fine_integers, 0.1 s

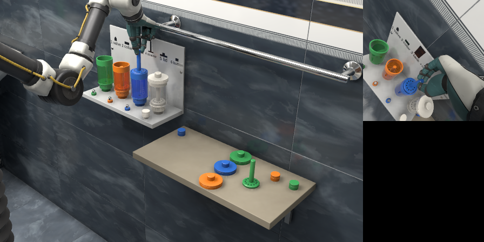R 596 -302 254, 4 0 -100, 99 13 4, 4, tips 15 36 124, 24 55 125, 6 55 125, -10 43 56, -22 42 51. Base. Camera -649 -1080 760, 79 40 -46, 45 -89 2
59595,-30245,25383,20517,23444,383,436,1488,3594,12410,2385,5511,12525,605,5550,12523,-1010,4331,5561,-2193,4172,5085,0,0,0

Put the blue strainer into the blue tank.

59480,-30232,22117,20551,23487,190,0,1607,4569,12109,2274,5057,12351,579,5102,12326,-1023,4359,5538,-2153,4171,5088,3,18,1
